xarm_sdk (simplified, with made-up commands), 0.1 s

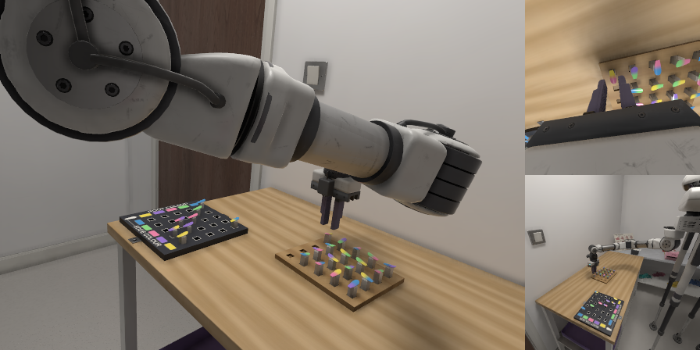R 795 173 67, 1 0 -100, -2 -100 0, 22. Base. Camera 163 -272 382, 64 72 -27, 76 -64 9
arm.set_servo_cartesian([795.1, 173.1, 67.4, 179.8, -0.5, -1.1])
arm.set_gripper_position(167)
base.move(0.0, 0.0, 0.0)

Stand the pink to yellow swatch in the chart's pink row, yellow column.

arm.set_servo_cartesian([795.8, 172.5, 63.4, 179.8, -0.5, -1.7])
base.move(-0.1, -0.2, 0.0)
